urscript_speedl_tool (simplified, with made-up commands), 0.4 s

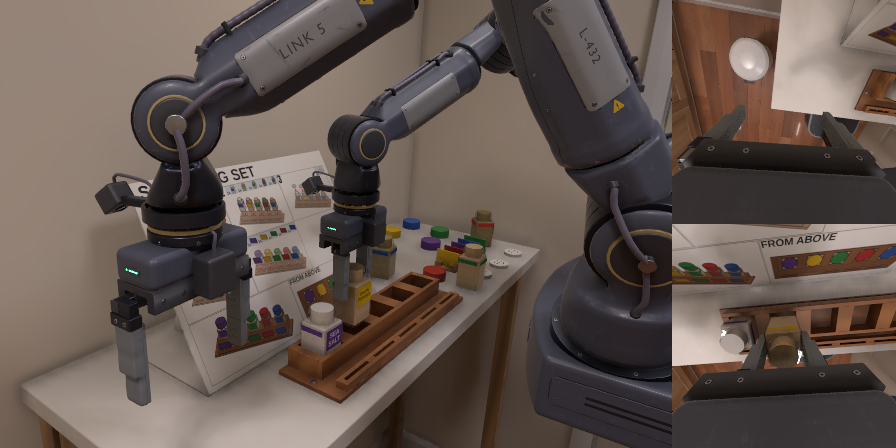R 35 323 727, 0 100 0, 59 0 81, 45. L -127 269 429, 0 100 0, 54 0 84, 110. Base. Camera 427, 1 29 96, 100 -3 0

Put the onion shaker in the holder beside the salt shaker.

right: speedl(in_tool([-0.001, -0.002, 0.015, 0.00, 0.00, 0.00]), a=5)
right: rq_move(172)
left: speedl(in_tool([0.000, 0.000, 0.000, 0.00, 0.00, 0.00]), a=5)
left: rq_move(0)
set_base([0.000, 0.000, 0.000])
